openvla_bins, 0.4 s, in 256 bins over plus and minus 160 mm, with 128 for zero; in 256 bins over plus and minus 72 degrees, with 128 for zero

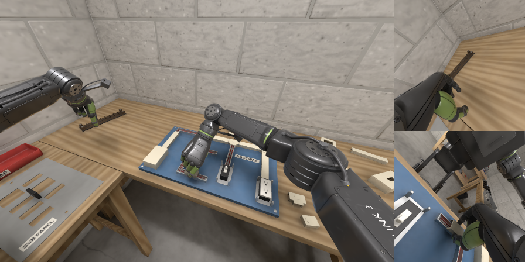R -18 147 551, -31 73 61, -35 51 -79, 11, tips 15 29 124, 15 65 125, 7 45 63, -10 42 56, -22 42 51. L -420 -42 624, 0 80 60, 52 52 -68, 22, tips 15 -21 124, 15 -73 125, 6 -43 74, -10 -40 66, -21 -39 59. Base. Camera 492, 0 -80 -60

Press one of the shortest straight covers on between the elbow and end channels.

128 131 130 128 128 127 0 128 128 128 128 128 128 128 128 128 128 128 128 128 128 128 128 128 128 128 128 128 58 128 128 128 128 128 128 128 128 128 128 128 128 128 128 128 128 128 128
